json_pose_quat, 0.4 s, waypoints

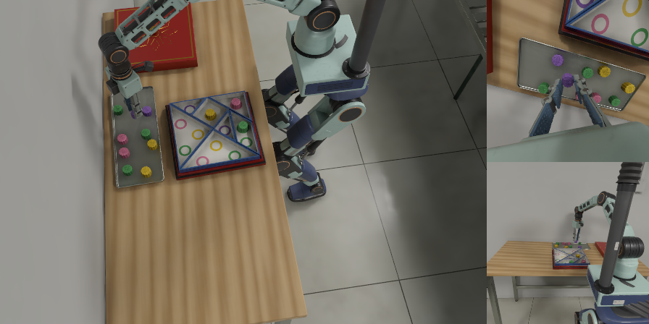R 644 148 90, 1 0 -100, -55 84 0, 28. Base. Camera 420 1099 1378, -6 -48 -88, -99 15 -1
{"arm": {"position": [0.644, 0.148, 0.090], "rotation": [0.004, -0.285, 0.958, 0.001], "gripper": 0.028}, "base": [0.000, 0.000, 0.000]}

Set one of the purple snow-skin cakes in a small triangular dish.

{"arm": {"position": [0.504, 0.188, 0.097], "rotation": [0.002, -0.286, 0.958, 0.001], "gripper": 0.027}}
